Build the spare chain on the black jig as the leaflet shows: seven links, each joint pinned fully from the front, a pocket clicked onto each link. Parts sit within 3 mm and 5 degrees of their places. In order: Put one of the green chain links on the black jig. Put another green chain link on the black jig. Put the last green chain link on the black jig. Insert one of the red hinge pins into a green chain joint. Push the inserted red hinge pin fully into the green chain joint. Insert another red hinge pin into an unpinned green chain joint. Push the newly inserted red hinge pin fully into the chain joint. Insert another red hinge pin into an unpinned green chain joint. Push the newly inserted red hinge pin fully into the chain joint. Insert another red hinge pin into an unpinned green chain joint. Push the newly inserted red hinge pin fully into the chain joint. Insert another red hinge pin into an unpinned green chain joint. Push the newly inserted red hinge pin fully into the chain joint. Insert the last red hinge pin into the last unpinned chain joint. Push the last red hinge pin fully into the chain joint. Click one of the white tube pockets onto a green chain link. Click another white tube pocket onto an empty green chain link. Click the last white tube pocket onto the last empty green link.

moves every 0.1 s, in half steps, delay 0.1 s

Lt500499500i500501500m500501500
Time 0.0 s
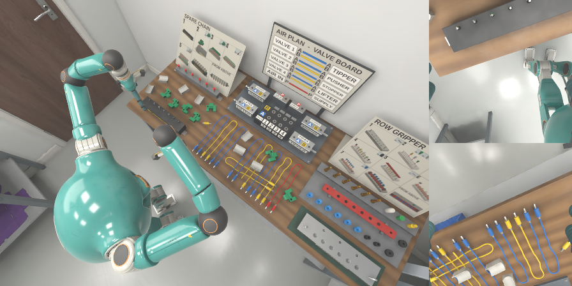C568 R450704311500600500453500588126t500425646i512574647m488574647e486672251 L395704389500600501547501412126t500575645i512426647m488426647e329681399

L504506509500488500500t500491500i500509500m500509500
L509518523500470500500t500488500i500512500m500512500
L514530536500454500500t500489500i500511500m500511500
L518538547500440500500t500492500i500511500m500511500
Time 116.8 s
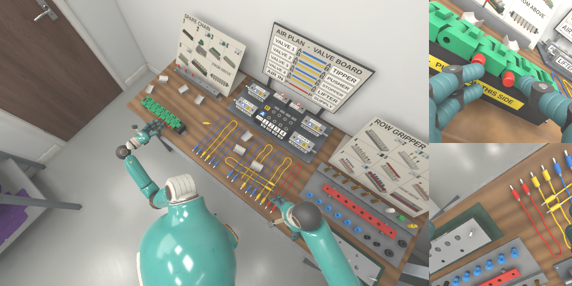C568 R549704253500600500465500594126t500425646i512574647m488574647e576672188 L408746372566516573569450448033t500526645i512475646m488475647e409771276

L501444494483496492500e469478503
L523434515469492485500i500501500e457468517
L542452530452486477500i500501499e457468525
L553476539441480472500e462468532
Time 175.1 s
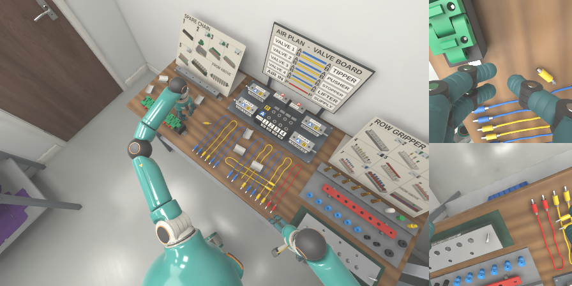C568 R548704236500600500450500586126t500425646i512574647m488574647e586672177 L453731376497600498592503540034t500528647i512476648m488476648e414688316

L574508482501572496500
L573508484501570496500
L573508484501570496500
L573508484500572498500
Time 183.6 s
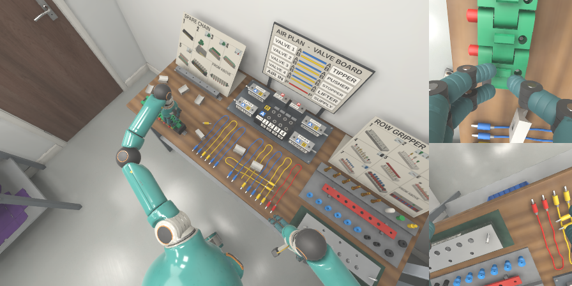C568 R548704236500600500450500586126t500425646i512574647m488574647e586672177 L432737373498600497563504578007t500514645i512489647m488489647e400693309

Lt500496501i500506500m500506500
Lt500496501i500505500m500505500
L507502495500502500500t500506500i500491500m500491500
L527504481500506500500t500516500i500481500m500481500
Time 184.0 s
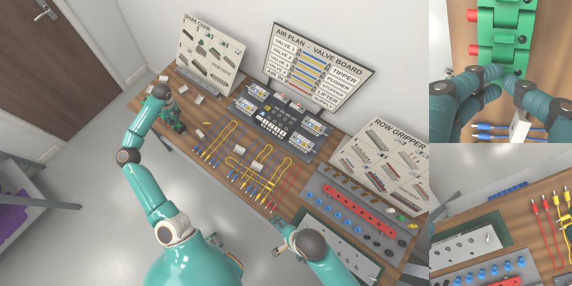C568 R548704236500600500450500586126t500425646i512574647m488574647e586672177 L433737372498600497564504577001t500511646i512493647m488493647e400693309

L547506465500512498500t500523500i500479500m500479500
L564508453503516497500t500526500i500475500m500475500
L573510447503518497500t500527499i500471499m500471499
L576514445500518498500t500527499i500469499m500469499
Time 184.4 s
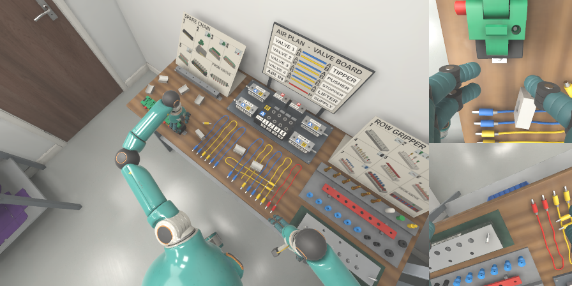C568 R548704236500600500450500586126t500425646i512574647m488574647e586672177 L446739363499600499572502569060t500541646i512464647m488464647e398695308

L566518451500516498500t500519499
L545522465500512498500
L525522481500506498500t500504500i500495500m500495500
L510512492
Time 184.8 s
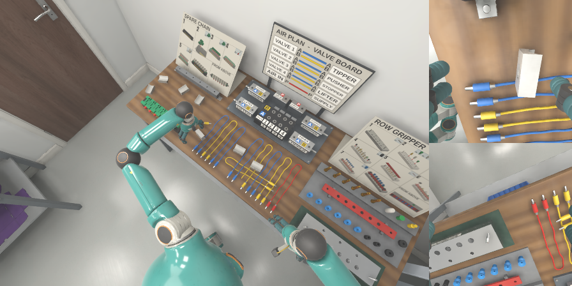C568 R548704236500600500450500586126t500425646i512574647m488574647e586672177 L456743355499600500578501563100t500559645i512442646m488442646e399695308

hold
L500500500
hold
L500506502500502498500
L500520502
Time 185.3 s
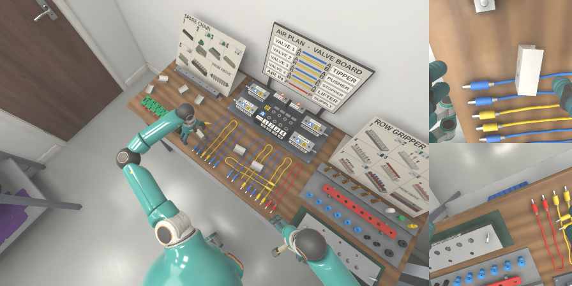C568 R548704236500600500450500586126t500425646i512574647m488574647e586672177 L457744355500600500578500563102t500560646i512441647m488441647e399696308

L498530502
L496528499
L493520494e491502494
L488508489e486498489
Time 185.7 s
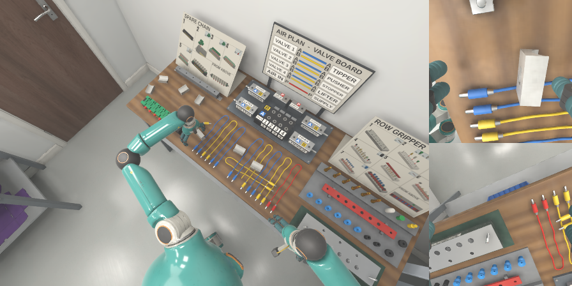C568 R548704236500600500450500586126t500425646i512574647m488574647e586672177 L456750355500600500578500562102t500560646i512441647m488441647e398697307

L485500486e486500489
L484498488e486506489
L486498489e486508489
L484498488
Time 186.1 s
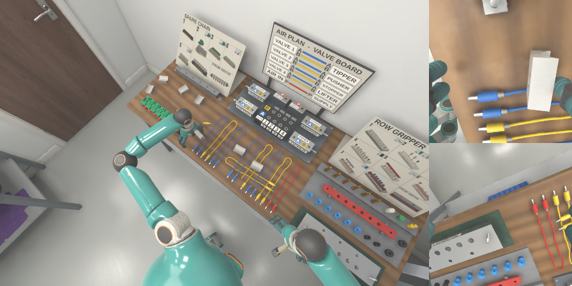C568 R548704236500600500450500586126t500425646i512574647m488574647e586672177 L453750352500600500578500562102t500560646i512441647m488441647e394697304

L488490491
L495476495
L500472500
hold
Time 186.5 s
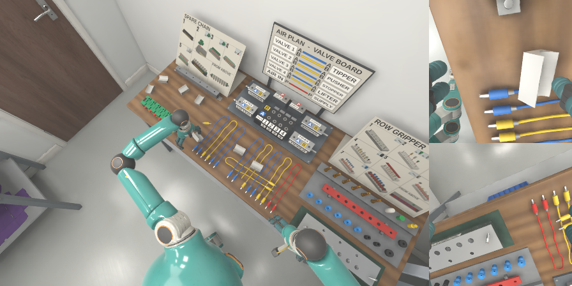C568 R548704236500600500450500586126t500425646i512574647m488574647e586672177 L451746351500600500578500562102t500560646i512441647m488441647e393698303

hold
L500500500
hold
L505502503498502500500t500492500i500506500m500506500
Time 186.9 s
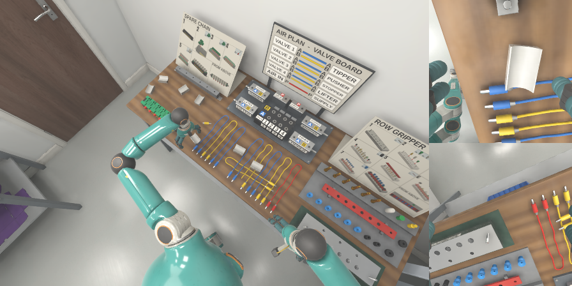C568 R548704236500600500450500586126t500425646i512574647m488574647e586672177 L451745351500600500578500562102t500560646i512441647m488441647e393698304

L516510512493504496500t500486500i500512500m500512500
L522518519491506496500t500488500i500512500m500512500
L524526522491506496500i500512500m500512500
L519530517493504496500t500497500i500512500m500512500
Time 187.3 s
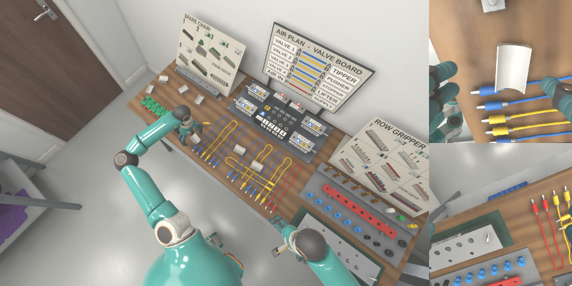C568 R548704236500600500450500586126t500425646i512574647m488574647e586672177 L455749354503600493581502559076t500547646i512454647m488454647e398696308

L509530506496502499500t500497500i500512500m500512500
L502526500t500494500i500505500m500505500
L500514500t500492500i500504500m500504500
L500504500t500500499i500501500m500501500
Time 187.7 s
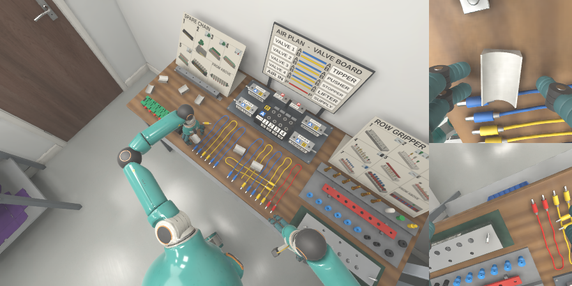C568 R548704236500600500450500586126t500425646i512574647m488574647e586672177 L457754355503600492581503558061t500542646i512463647m488463647e400696309

Lt500498500i500505500m500505500
Lt500498500i500501500m500501500
Lt500495500
Lt500499500i500502500m500502500
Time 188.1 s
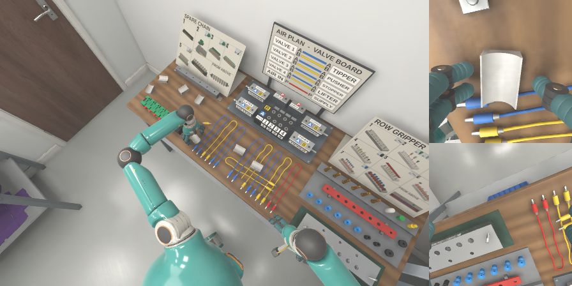C568 R548704236500600500450500586126t500425646i512574647m488574647e586672177 L457754355503600492581502558055t500538645i512466647m488465647e400696309

Lt500496499i500505499m500505499
Lt500495500i500505500m500505500
Li500505500m500505500
Lt500496500i500505500m500505500
Lt500495500i500505500m500505500
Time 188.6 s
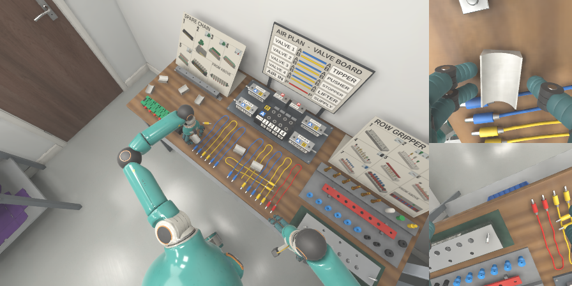C568 R548704236500600500450500586126t500425646i512574647m488574647e586672177 L457754355503600492581502558045t500534645i512471647m488471647e400696309

Li500505500m500505500
Lt500496500i500505500m500505500
Lt500496500i500505500m500505500
Lt500496500i500505500m500505500
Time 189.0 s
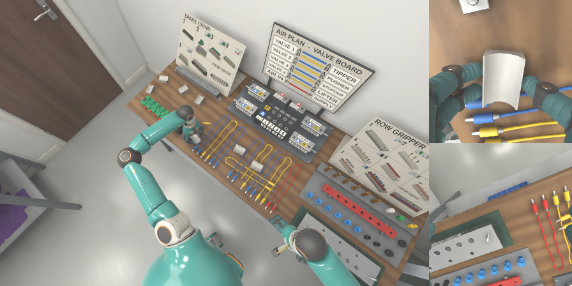C568 R548704236500600500450500586126t500425646i512574647m488574647e586672177 L457754355503600492581502558035t500529645i512477647m488476647e400696309

Lt500499500i500501500m500501500
Lt500495499i500504499m500504499
L500502500t500489497i500507497m500508497
Lt500486496i500510497m500510497
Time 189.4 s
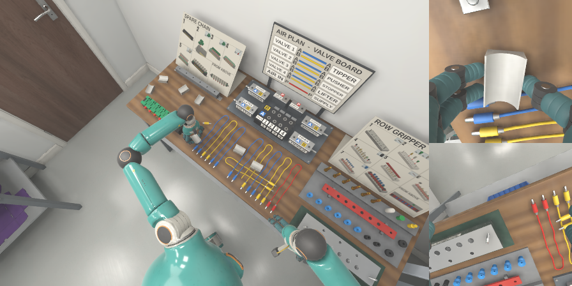C568 R548704236500600500450500586126t500425646i512574647m488574647e586672177 L457754355503600492581502558033t500528645i512478647m488478647e400696309

Lt500487496
Lt500487496i500510497m500510497
hold
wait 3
L500476500
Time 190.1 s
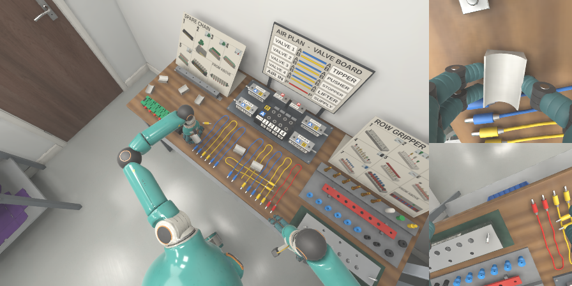C568 R548704236500600500450500586126t500425646i512574647m488574647e586672177 L457754355503600492581502558031t500527645i512479646m488478646e400696309

L497448503500504500500
L486430509502520498500
L476426517502536498500
L463444527504550499500
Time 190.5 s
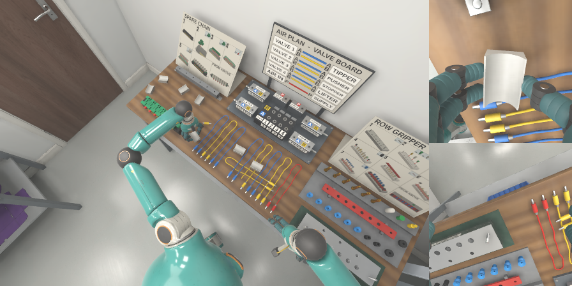C568 R549704236500600500450500586126t500425646i512574647m488574647e586672177 L454743357503600493587501549031t500527645i512479646m488478646e400695309

L456468531507562497500
L454484533507568497500e493494494
L454490533506568499500e494478492
L454490533506568501500e497478495
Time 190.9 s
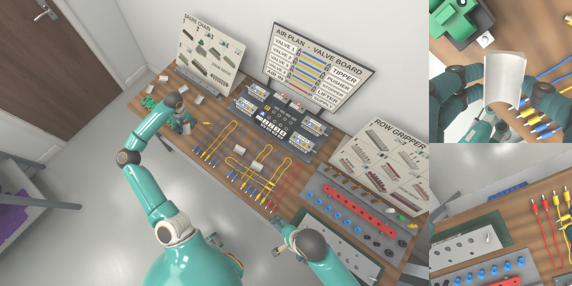C568 R548704236500600500450500586126t500425646i512574647m488574647e586672177 L445736363502600496600498504031t500527645i512479646m488478646e399693308

L454490533506568501500
L454490533506568501500
L456492531506562501500
L468502522504546501500
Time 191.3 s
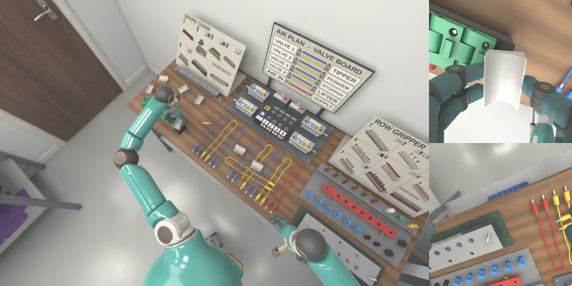C568 R548704236500600500450500586126t500425646i512574647m488574647e586672177 L434734371500600499589500455031t500527645i512479646m488478646e398692307

L480512514504530501500
L490510506502516500500
hold
hold
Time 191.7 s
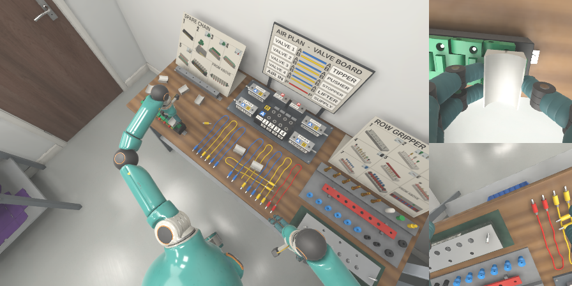C568 R548704236500600500450500586126t500425646i512574647m488574647e586672177 L431735373499600501578501438031t500527645i512479646m488478646e398693307

L504504501501500504500
L508510502
L506516499502500502500
L502518498
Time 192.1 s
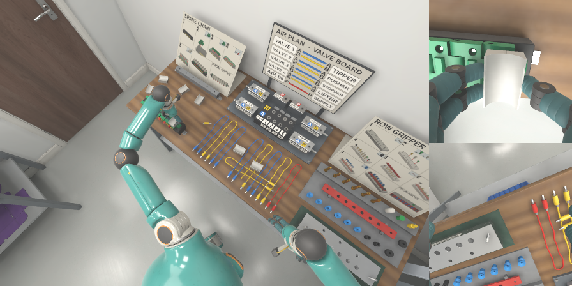C568 R549704236500600500450500586126t500425646i512574647m488574647e586672177 L432737373497600502578503438031t500527645i512479646m488478646e398693307

L500518500
L500516500
L500512500
L500512500
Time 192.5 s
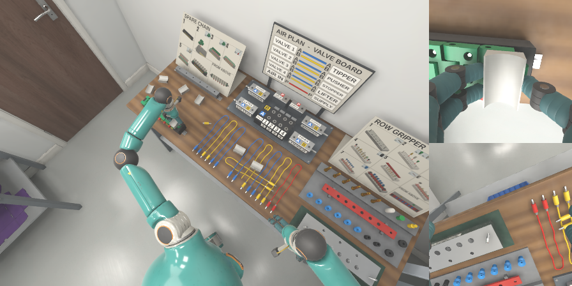C568 R548704235500600500450500586126t500425646i512574647m488574647e586672177 L432739373497600503578504438031t500527645i512478646m488478646e398694307

hold
hold
L500506502
L500500502
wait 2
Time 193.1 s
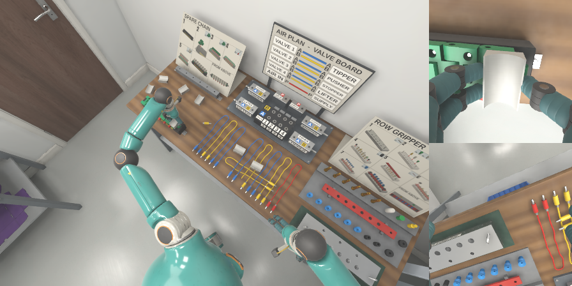C568 R548704236500600500450500586126t500425646i512574647m488574647e586672177 L432739373497600502578504438031t500527645i512478646m488478646e398693307

hold
L500500500t500494499i500505499m500506499
Lt500501500i500501500m500501500
Lt500501500i500499500m500499500
L502496500t500502500i500497500m500497500
L507476497500502500500t500503500i500496500m500496500
L518456492500508500500t500508500i500490500m500490500
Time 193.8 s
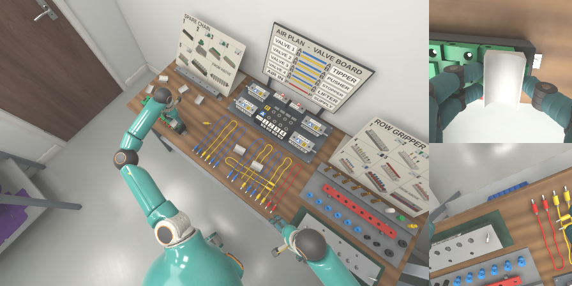C568 R548704236500600500450500586126t500425646i512574647m488574647e586672177 L432738373497600502578504438036t500529645i512476647m488475647e398693307

L548464480498524502500t500506500i500490500m500491500
L577482468498540502500i500493500
L591496461498546500500
L593506459498546500500
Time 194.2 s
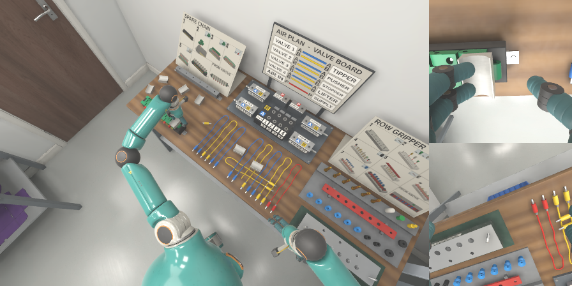C568 R548704236500600500450500586126t500425646i512574647m488574647e586672177 L444732368497600502563504422051t500535645i512466647m488466647e402691309

L593510461498544500500i500499500
L591512461496544499500
L591512461497546497500
L591512461498546498500e541472517
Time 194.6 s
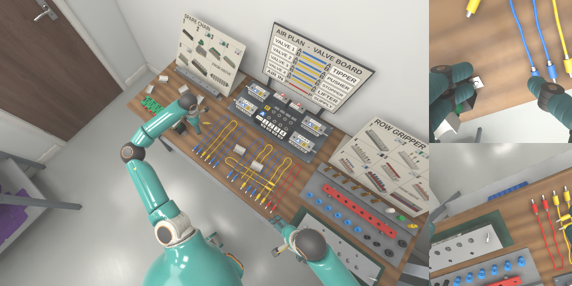C568 R548704236500600500450500586126t500425646i512574647m488574647e586672177 L465734359497600501532502405052t500535645i512466647m488466647e409688313

L591512461498546498500
L591512461498546500500
L591510461498544500500
L591510461498544498500
